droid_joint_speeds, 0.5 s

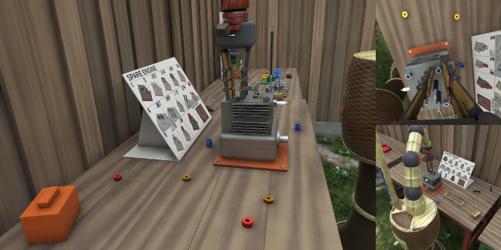R joints -33 20 32 85 0 43 133, 525 326 203, 0 -1 -100, 99 -17 0, 21. Torso joints 271. Base. Camera 405 1088 381, 31 -89 -33, -95 -31 -7

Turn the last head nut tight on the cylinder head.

[0.01, 0.00, 0.00, 0.00, 0.01, 0.00, -1.98, 0.84, 0.000, 0.000, 0.000, 0.000]
